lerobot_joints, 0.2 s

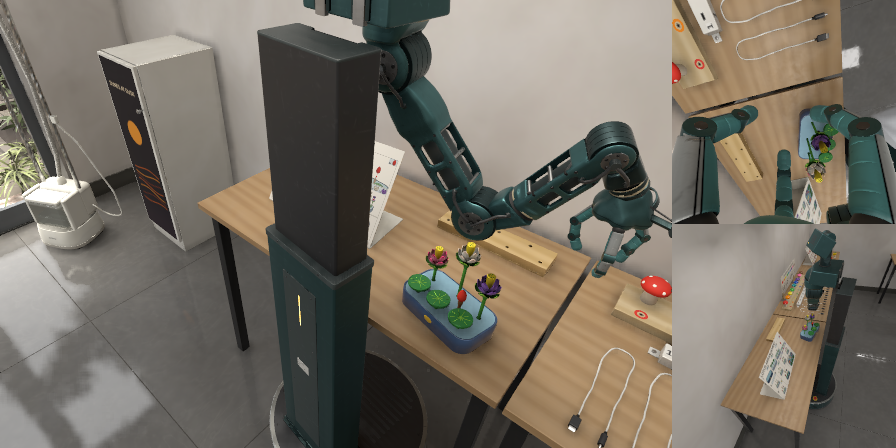R joints 76 33 113 25 -111 159, 232 -421 297, 0 0 -100, -79 62 0, 70, tips 0 -43 153, 37 22 153, -37 21 152. Torso joints 760. Base. Camera -563 -556 845, 53 59 -61, 75 -66 1
{"j1.pos": 75.5, "j2.pos": 33.3, "j3.pos": 113.4, "j4.pos": 24.7, "j5.pos": -111.3, "j6.pos": 158.8, "grip.pos": 47, "thumb_x.pos": 0.0, "thumb_y.pos": -43.5, "thumb_z.pos": 152.8, "index_x.pos": 37.4, "index_y.pos": 21.6, "index_z.pos": 152.7, "middle_x.pos": -37.0, "middle_y.pos": 21.4, "middle_z.pos": 152.3, "t1.pos": 760.0, "forward.pos": 0.0, "left.pos": 0.0, "turn_left.pos": 0.0}

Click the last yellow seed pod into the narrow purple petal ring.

{"done": true}
